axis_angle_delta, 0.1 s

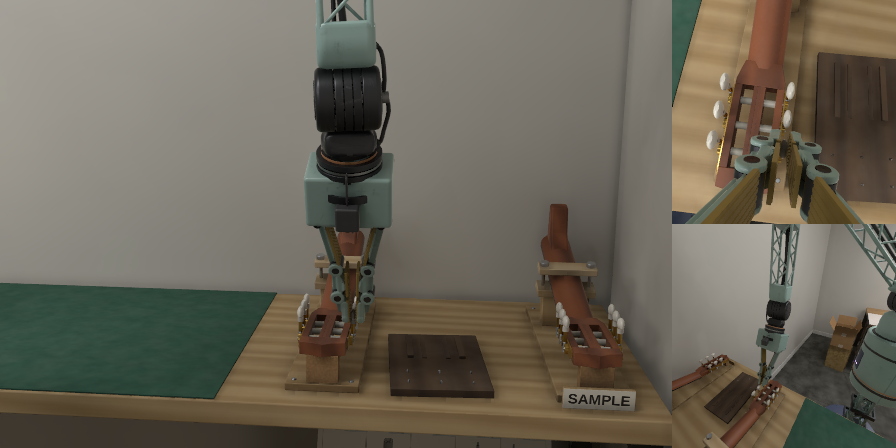R 527 429 118, 0 36 -93, 100 0 0, 8. Camera 632 -880 513, -10 97 -20, 99 10 1

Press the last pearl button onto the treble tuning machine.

position: -0.2 0.0 -0.2; rotation: -0.69 0.72 0.07 0.4; gripper: 0.0
